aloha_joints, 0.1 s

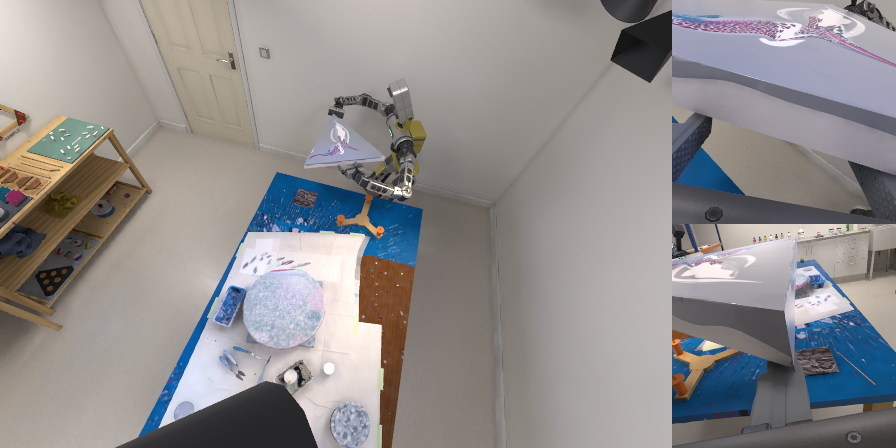R joints 60 60 -45 105 -53 41 -49, 504 -133 1118, 38 91 -15, 92 -37 8, 0. L joints 49 70 -28 90 -37 72 -64, 469 280 1115, 27 -93 -24, -96 -27 -5, 110. Torso joints 366. Base. Camera 842 1607 2489, -14 -54 -83, -99 15 7
[0.857, 1.229, -0.491, 1.567, -0.651, 1.264, -1.123, 1.00, 1.043, 1.042, -0.788, 1.833, -0.919, 0.724, -0.858, 0.00, 0.366, 0.000, 0.000, 0.000]

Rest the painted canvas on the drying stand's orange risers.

[0.856, 1.230, -0.488, 1.571, -0.649, 1.262, -1.126, 1.00, 1.043, 1.044, -0.787, 1.836, -0.918, 0.723, -0.857, 0.00, 0.367, -0.002, 0.000, 0.019]
